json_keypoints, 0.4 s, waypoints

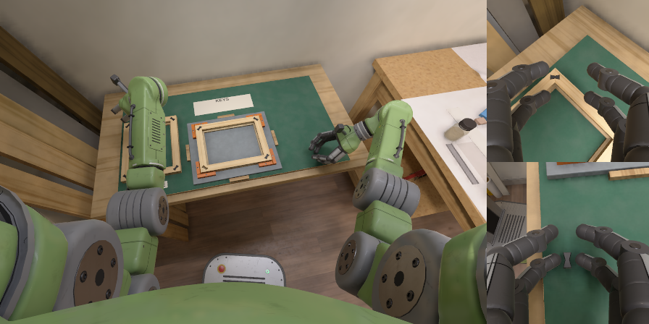R 512 -237 46, -12 69 -71, 98 17 0, 18, tips 18 -17 146, 18 17 145, -18 16 146, -18 -16 146. L 605 426 144, 38 63 -68, 85 -53 -1, 40, tips 18 28 147, 18 -28 147, -18 -28 147, -18 28 147. Base. Head 3 62. Camera 98 3 737, 47 3 -88, 5 -100 0
{"right": {"points": [527.2, -320.1, 130.8, 493.7, -240.1, 45.8, 530.9, -233.6, 45.7], "thumb": [18.4, -17.2, 146.1], "index": [18.4, 16.6, 145.5], "middle": [-18.4, 16.2, 145.7], "ring": [-18.4, -16.3, 145.9]}, "left": {"points": [559.1, 351.2, 225.6, 630.3, 410.7, 143.9, 579.7, 442.2, 144.4], "thumb": [18.4, 27.6, 146.7], "index": [18.4, -28.0, 146.8], "middle": [-18.4, -27.8, 147.0], "ring": [-18.4, 27.7, 147.0]}, "base": [0.0, 0.0, 0.000], "head": [0.053, 1.081]}

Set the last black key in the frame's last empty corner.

{"right": {"points": [526.4, -319.2, 125.8, 491.5, -239.6, 40.6, 531.9, -232.5, 40.5], "thumb": [18.4, -18.4, 146.8], "index": [18.4, 18.8, 146.5], "middle": [-18.4, 18.5, 146.8], "ring": [-18.4, -18.4, 146.9]}, "left": {"points": [559.1, 351.2, 225.5, 630.2, 410.8, 143.8, 579.8, 442.1, 144.3], "thumb": [18.4, 27.6, 146.8], "index": [18.4, -27.7, 146.8], "middle": [-18.4, -28.2, 147.2], "ring": [-18.4, 27.4, 147.0]}, "base": [0.1, -0.1, 0.000]}
